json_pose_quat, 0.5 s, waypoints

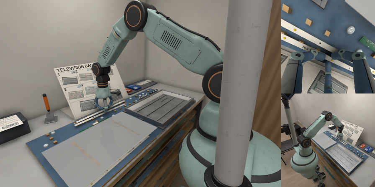R 563 21 18, 0 0 -100, 0 100 0, 18, tips 0 -17 130, 15 9 133, -15 9 133. Base. Camera -83 498 440, 58 -73 -37, -78 -62 1
{"arm": {"position": [0.563, 0.021, 0.018], "rotation": [0.000, -0.001, -1.000, 0.001], "gripper": 0.018, "thumb": [0.000, -0.017, 0.130], "index": [0.015, 0.009, 0.133], "middle": [-0.015, 0.009, 0.133]}, "base": [0.000, 0.000, 0.000]}

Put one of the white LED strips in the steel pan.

{"arm": {"position": [0.562, 0.021, 0.014], "rotation": [0.001, -0.002, -1.000, 0.001], "gripper": 0.011, "thumb": [0.000, -0.014, 0.133], "index": [0.011, 0.007, 0.133], "middle": [-0.011, 0.007, 0.133]}}
